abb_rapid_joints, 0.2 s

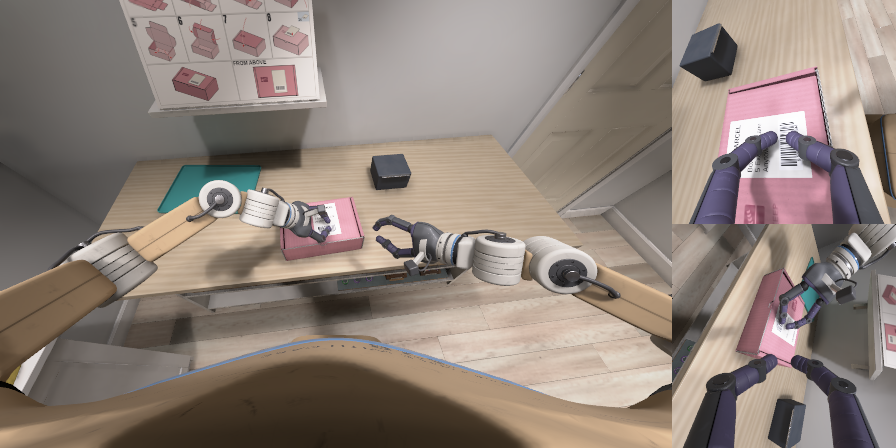R joints 23 52 -52 130 -25 -31 70, 363 -105 1013, 52 67 -53, 48 28 83, 15, tips 0 -16 146, 0 16 147. L joints 43 21 -57 89 -52 -32 121, 443 25 929, 33 -56 -76, -94 -16 -30, 9, tips 0 10 143, 0 -15 147. Torso joints 614. Base. Head 0 56. Camera 83 -1 1471, 56 0 -83, 0 -100 0
T_ROB_R: MoveAbsJ [23.0,51.6,-52.4,129.5,-24.9,-31.1,69.9], vmax, fine, tool0;
T_ROB_R: g_MoveTo 14.7;
T_ROB_R: Set_thumb [0.0,-15.7,145.6];
T_ROB_R: Set_index [0.0,15.6,146.6];
T_ROB_L: MoveAbsJ [43.1,20.9,-56.6,89.0,-51.6,-31.6,121.4], vmax, fine, tool0;
T_ROB_L: g_MoveTo 8.7;
T_ROB_L: Set_thumb [0.0,10.3,143.2];
T_ROB_L: Set_index [0.0,-15.0,146.7];
Set_torso [613.9];
Set_base [0.0,0.0,0.0];
Set_head [0.1,56.0];

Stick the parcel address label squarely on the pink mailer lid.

T_ROB_R: MoveAbsJ [23.2,51.5,-52.4,129.4,-25.2,-31.1,70.2], vmax, fine, tool0;
T_ROB_R: g_MoveTo 14.4;
T_ROB_R: Set_thumb [0.0,-15.8,145.6];
T_ROB_R: Set_index [0.0,15.2,146.5];
T_ROB_L: MoveAbsJ [42.9,20.7,-57.0,87.5,-50.7,-31.7,120.1], vmax, fine, tool0;
T_ROB_L: g_MoveTo 17.7;
T_ROB_L: Set_thumb [0.0,19.9,148.2];
T_ROB_L: Set_index [0.0,-15.4,147.0];
Set_base [-0.1,0.0,0.0];
